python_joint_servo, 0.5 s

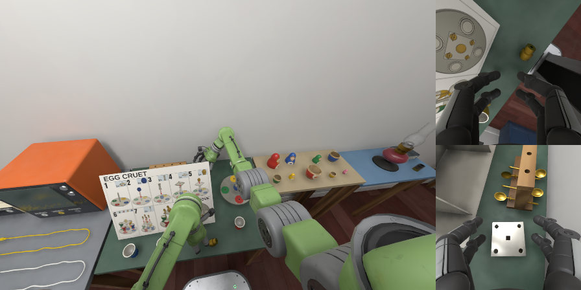R joints -5 47 10 34 77 -114 35, 642 12 860, -11 62 -78, 99 17 0, 87, tips 18 -51 147, 18 51 147, -18 51 146, -18 -51 147. L joints -37 -58 83 89 62 -151 127, 286 45 880, 0 0 -100, -88 -47 0, 27, tips 18 22 146, 18 -22 146, -18 -22 146, -18 22 146. Torso joints 680. Base. Camera 115 -13 1531, 72 -11 -69, -16 -99 0
right.servo_j([-0.091, 0.824, 0.169, 0.586, 1.337, -1.992, 0.602])
right.gripper.move(0.087)
right.move_thumb(0.018, -0.051, 0.147)
right.move_index(0.018, 0.051, 0.147)
right.move_middle(-0.018, 0.051, 0.146)
right.move_ring(-0.018, -0.051, 0.147)
left.servo_j([-0.643, -1.016, 1.451, 1.556, 1.089, -2.635, 2.225])
left.gripper.move(0.027)
left.move_thumb(0.018, 0.022, 0.146)
left.move_index(0.018, -0.022, 0.146)
left.move_middle(-0.018, -0.022, 0.146)
left.move_ring(-0.018, 0.022, 0.146)
torso.move(0.680)
base.move(0.000, 0.000, 0.000)

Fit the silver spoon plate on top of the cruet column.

right.servo_j([-0.092, 0.881, 0.079, 0.532, 1.282, -1.890, 0.497])
right.gripper.move(0.086)
left.move_index(0.018, -0.022, 0.147)
left.move_middle(-0.018, -0.022, 0.147)
left.move_ring(-0.018, 0.022, 0.147)
